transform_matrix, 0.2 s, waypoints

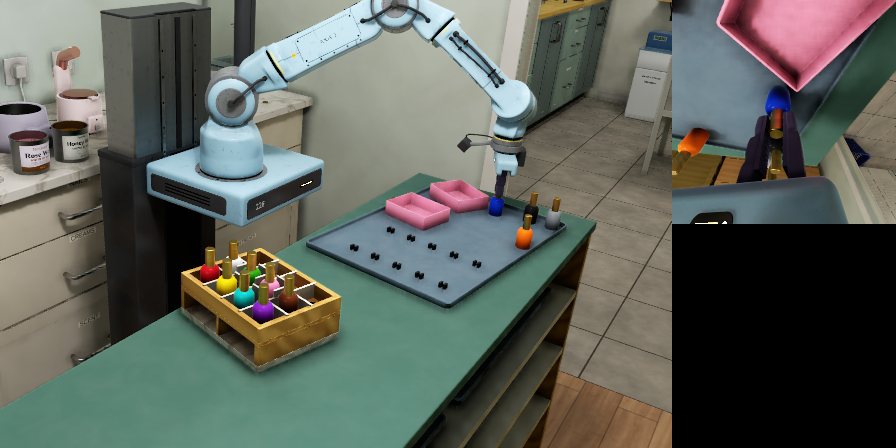R 615 266 949, 0 0 -100, -42 91 0, 14. Base. Camera 1105 -1252 1524, -47 78 -41, 84 54 7
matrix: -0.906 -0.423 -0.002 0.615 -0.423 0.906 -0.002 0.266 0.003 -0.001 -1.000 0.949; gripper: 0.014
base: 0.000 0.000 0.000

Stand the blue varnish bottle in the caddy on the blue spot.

matrix: -0.906 -0.422 -0.001 0.615 -0.422 0.906 -0.003 0.263 0.002 -0.002 -1.000 0.966; gripper: 0.000
